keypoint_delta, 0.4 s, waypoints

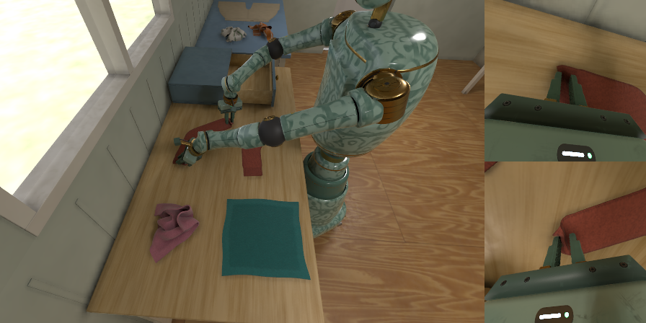R -52 800 924, -6 100 -4, -91 -7 -42, 18. L -261 796 658, -66 74 16, 14 -8 99, 16. Base. Camera 813, 1 77 63, 100 -2 0

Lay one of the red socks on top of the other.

R491501496486499494513501506 L501500509498501487502499512 B500500500
